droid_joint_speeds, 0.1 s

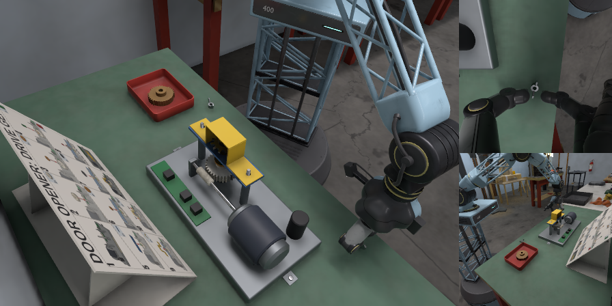R joints -9 56 37 85 -40 52 -93, 707 410 29, 0 0 -100, -89 46 0, 19, tips 0 -23 158, 30 125 157, 0 19 160, -30 123 158. Torso joints 496. Camera 1167 286 676, -61 -26 -75, -46 89 7

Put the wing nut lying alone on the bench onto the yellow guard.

[-0.02, 0.03, -0.02, -0.01, -0.02, -0.02, 0.02, 0.87, 0.000, 0.000, 0.000, 0.000, 0.000, 0.000, 0.000, 0.000, 0.000, 0.000, 0.000, 0.000, 0.001]
